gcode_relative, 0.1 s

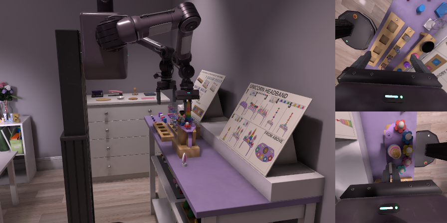R 426 -10 174, 0 -17 -98, -100 -1 0, 5. L 383 305 183, 0 0 -100, 87 50 0, 110. Base. Camera 57 -1337 514, 19 95 -23, 98 -20 -1

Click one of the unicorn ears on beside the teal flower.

T1 G91 G1 X0.1 Y0.2 Z-3.0 A0.0 B0.0 C0.0 S0.0
T2 G91 G1 X-0.4 Y-0.1 Z0.2
